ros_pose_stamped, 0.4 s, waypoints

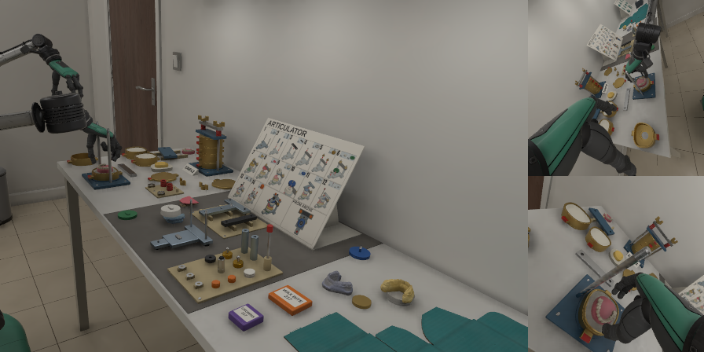R 538 7 83, 1 -11 -99, 100 7 0, 55, tips 15 12 125, 24 81 125, 7 81 126, -10 40 66, -22 39 59. L 492 298 262, 0 -1 -100, -57 82 0, 96, tips 15 12 123, 23 -104 125, 6 -103 125, -10 -40 67, -22 -39 60. Base. Camera 118 -1457 513, 58 75 -31, 80 -60 6
right_pose: {position: {x: 0.5377, y: 0.0071, z: 0.0829}, orientation: {x: 0.679, y: 0.732, z: -0.036, w: 0.041}}
right_gripper: {position: 0.0547}
right_thumb: {thumb_x: 0.0148, thumb_y: 0.0116, thumb_z: 0.1246}
right_index: {index_x: 0.0241, index_y: 0.0812, index_z: 0.1255}
right_middle: {middle_x: 0.0067, middle_y: 0.0814, middle_z: 0.1257}
right_ring: {ring_x: -0.0095, ring_y: 0.0398, ring_z: 0.0655}
right_little: {little_x: -0.0216, little_y: 0.0392, little_z: 0.0594}
left_pose: {position: {x: 0.4921, y: 0.2980, z: 0.2620}, orientation: {x: 0.296, y: -0.955, z: 0.002, w: 0.003}}
left_gripper: {position: 0.0960}
left_thumb: {thumb_x: 0.0153, thumb_y: 0.0116, thumb_z: 0.1232}
left_index: {index_x: 0.0227, index_y: -0.1035, index_z: 0.1250}
left_middle: {middle_x: 0.0062, middle_y: -0.1033, middle_z: 0.1254}
left_ring: {ring_x: -0.0103, ring_y: -0.0402, ring_z: 0.0665}
left_little: {little_x: -0.0215, little_y: -0.0393, little_z: 0.0599}
base: {forward: 0.0000, left: 0.0000, turn_left: 0.000}

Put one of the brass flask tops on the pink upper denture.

right_pose: {position: {x: 0.5380, y: 0.0072, z: 0.0985}, orientation: {x: 0.679, y: 0.732, z: -0.036, w: 0.041}}
right_gripper: {position: 0.0542}
right_thumb: {thumb_x: 0.0146, thumb_y: 0.0120, thumb_z: 0.1245}
right_index: {index_x: 0.0240, index_y: 0.0807, index_z: 0.1255}
right_middle: {middle_x: 0.0066, middle_y: 0.0820, middle_z: 0.1257}
right_ring: {ring_x: -0.0095, ring_y: 0.0399, ring_z: 0.0648}
right_little: {little_x: -0.0215, little_y: 0.0393, little_z: 0.0595}
left_pose: {position: {x: 0.5022, y: 0.2920, z: 0.2536}, orientation: {x: 0.304, y: -0.953, z: -0.002, w: 0.004}}
left_thumb: {thumb_x: 0.0153, thumb_y: 0.0122, thumb_z: 0.1236}
left_index: {index_x: 0.0234, index_y: -0.1057, index_z: 0.1247}
left_middle: {middle_x: 0.0063, middle_y: -0.1052, middle_z: 0.1254}
left_ring: {ring_x: -0.0103, ring_y: -0.0402, ring_z: 0.0664}
left_little: {little_x: -0.0212, little_y: -0.0395, little_z: 0.0599}
base: {forward: -0.0001, left: 0.0000, turn_left: 0.000}
